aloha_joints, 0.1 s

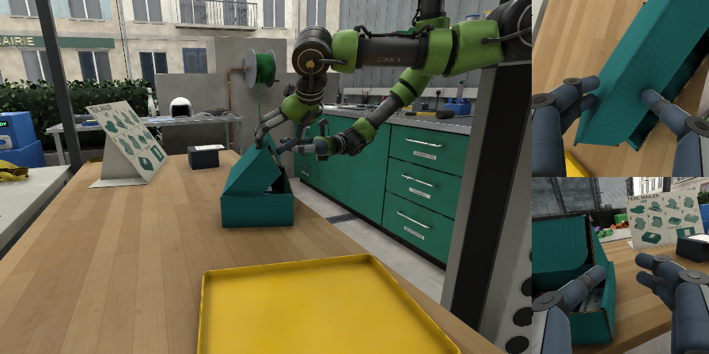R joints 5 -12 57 126 -61 -55, 475 -166 134, 100 0 2, 0 -100 -1, 34, tips 0 -26 146, 12 25 147, -12 26 147. L joints -13 -1 94 32 -87 26, 527 39 178, 60 -29 -74, -76 -49 -43, 48, tips 0 33 145, 12 -31 146, -12 -34 147. Torso joints 830. Base. Camera 542 750 316, 0 -96 -29, -100 1 -2
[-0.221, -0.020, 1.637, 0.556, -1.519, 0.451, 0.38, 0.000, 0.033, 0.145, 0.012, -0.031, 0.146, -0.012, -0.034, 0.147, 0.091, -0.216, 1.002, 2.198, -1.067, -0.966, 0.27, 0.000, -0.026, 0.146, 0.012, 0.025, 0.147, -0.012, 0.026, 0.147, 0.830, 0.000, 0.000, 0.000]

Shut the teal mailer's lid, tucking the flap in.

[-0.287, -0.088, 1.650, 0.466, -1.361, 0.476, 0.26, 0.000, 0.030, 0.145, 0.012, -0.029, 0.146, -0.012, -0.028, 0.146, 0.287, -0.237, 1.066, 2.011, -1.166, -0.846, 0.27, 0.000, -0.026, 0.146, 0.012, 0.026, 0.147, -0.012, 0.025, 0.147, 0.830, 0.000, 0.000, 0.000]
